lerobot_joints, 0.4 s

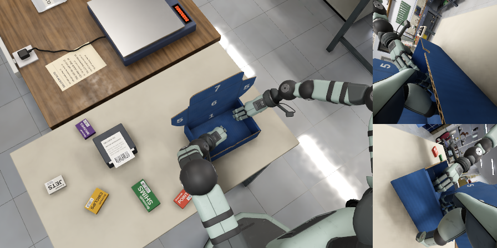R joints 110 32 31 88 -8 -25 -114, 554 -123 47, 33 13 -94, -7 99 11, 62, tips 13 5 104, 18 79 106, 4 81 105, -10 78 102. L joints 115 1 9 94 -32 1 -79, 518 23 18, 25 -8 -96, -14 98 -11, 29, tips 12 -19 104, 18 -61 106, 4 -60 105, -10 -61 102. Torso joints 744. Base. Camera 211 340 1210, 32 -19 -93, -45 -89 3
{"right_j1.pos": 110.4, "right_j2.pos": 31.8, "right_j3.pos": 31.2, "right_j4.pos": 87.9, "right_j5.pos": -7.9, "right_j6.pos": -25.3, "right_j7.pos": -114.3, "right_grip.pos": 77, "right_thumb_x.pos": 13.0, "right_thumb_y.pos": 5.3, "right_thumb_z.pos": 104.3, "right_index_x.pos": 18.2, "right_index_y.pos": 79.5, "right_index_z.pos": 105.6, "right_middle_x.pos": 3.8, "right_middle_y.pos": 80.7, "right_middle_z.pos": 105.3, "right_ring_x.pos": -10.4, "right_ring_y.pos": 77.6, "right_ring_z.pos": 102.4, "left_j1.pos": 114.9, "left_j2.pos": 1.3, "left_j3.pos": 8.9, "left_j4.pos": 94.4, "left_j5.pos": -31.8, "left_j6.pos": 0.7, "left_j7.pos": -78.8, "left_grip.pos": 35, "left_thumb_x.pos": 12.5, "left_thumb_y.pos": -19.5, "left_thumb_z.pos": 104.4, "left_index_x.pos": 17.8, "left_index_y.pos": -60.9, "left_index_z.pos": 105.8, "left_middle_x.pos": 3.8, "left_middle_y.pos": -60.5, "left_middle_z.pos": 105.1, "left_ring_x.pos": -10.5, "left_ring_y.pos": -60.8, "left_ring_z.pos": 102.4, "t1.pos": 743.8, "forward.pos": 0.0, "left.pos": 0.0, "turn_left.pos": 0.0}

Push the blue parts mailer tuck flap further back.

{"right_j1.pos": 116.9, "right_j2.pos": 33.1, "right_j3.pos": 34.5, "right_j4.pos": 87.5, "right_j5.pos": -3.1, "right_j6.pos": -34.5, "right_j7.pos": -100.4, "right_grip.pos": 94, "right_thumb_x.pos": 12.9, "right_thumb_y.pos": -2.3, "right_thumb_z.pos": 104.8, "right_index_x.pos": 17.6, "right_index_y.pos": 85.9, "right_index_z.pos": 105.6, "right_middle_x.pos": 3.8, "right_middle_y.pos": 86.3, "right_middle_z.pos": 105.4, "right_ring_x.pos": -10.5, "right_ring_y.pos": 82.8, "right_ring_z.pos": 102.5, "left_j1.pos": 111.8, "left_j2.pos": 1.9, "left_j3.pos": 8.9, "left_j4.pos": 92.4, "left_j5.pos": -32.6, "left_j6.pos": 0.5, "left_j7.pos": -79.6, "left_grip.pos": 37, "left_thumb_x.pos": 22.2, "left_thumb_y.pos": -18.8, "left_thumb_z.pos": 105.5, "left_index_x.pos": 17.8, "left_index_y.pos": -60.8, "left_index_z.pos": 105.8, "left_middle_x.pos": 3.8, "left_middle_y.pos": -60.6, "left_middle_z.pos": 105.1, "left_ring_x.pos": -10.4, "left_ring_y.pos": -60.4, "left_ring_z.pos": 102.5, "t1.pos": 742.6, "forward.pos": 0.0, "left.pos": -0.1, "turn_left.pos": 0.0}
